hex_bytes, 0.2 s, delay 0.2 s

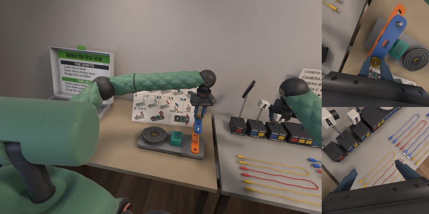R 595 424 646, 41 88 24, 71 -14 -69, 110. L 231 493 776, 0 100 1, -100 0 -9, 26. Base. Camera 679, 3 50 86, 100 -6 0

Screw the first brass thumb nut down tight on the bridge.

80080080080080080000080A7F68027FF7F8D26D06800800800
